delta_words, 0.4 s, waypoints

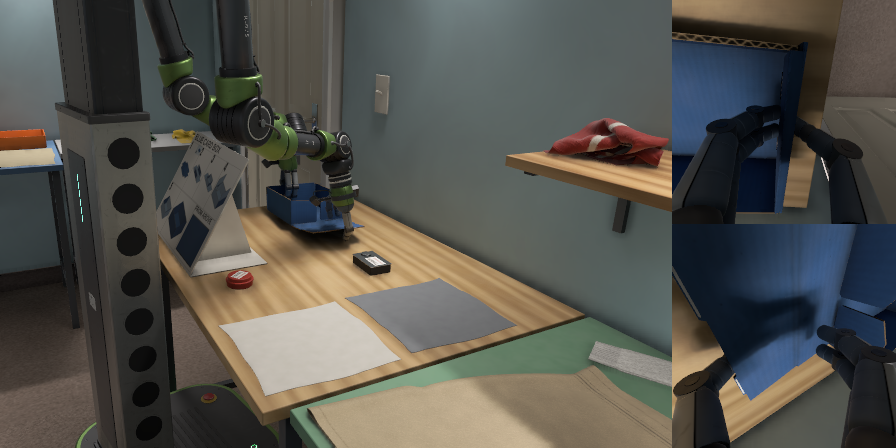R 24 496 1489, -1 86 50, -38 -47 80, 71, tips 0 -45 145, 12 44 146, -12 43 146. L -143 498 1769, 2 100 -4, -40 5 91, 4, tips 0 11 143, 12 -10 144, -12 -10 144. Base. Camera 537, 1 32 95, 100 -3 0

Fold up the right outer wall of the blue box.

R right 0 ccw 1 open 1t500499500i500499500m500500500 L right 1 down 1 near 3 tipaway 6 tipleft 3 open 3t500501499i500497501m500497501 B500500500
